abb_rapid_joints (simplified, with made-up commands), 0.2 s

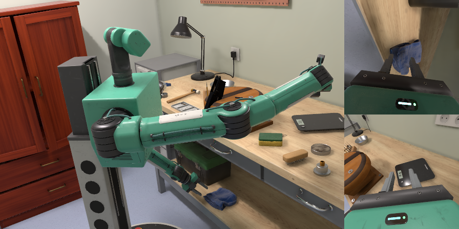R joints 94 -3 -82 39 -46 57 -56, 762 207 1033, 4 86 -50, 100 -5 0, 40. L joints -36 20 8 76 -19 -2 -39, 230 526 315, 64 23 -73, 69 25 68, 45. Torso joints 498. Camera 521 -1220 1536, -22 90 -38, 98 19 -11
T_ROB_R: MoveAbsJ [94.3,-3.5,-82.4,38.8,-46.5,57.4,-56.3], v10, fine, tool0;
T_ROB_R: g_MoveTo 39.9;
T_ROB_L: MoveAbsJ [-36.4,20.3,8.2,76.0,-18.7,-2.1,-38.9], v10, fine, tool0;
T_ROB_L: g_MoveTo 45.5;
Set_torso [497.5];

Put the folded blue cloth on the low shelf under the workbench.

T_ROB_L: MoveAbsJ [-35.6,21.7,7.1,76.4,-17.9,-3.5,-38.3], v80, fine, tool0;
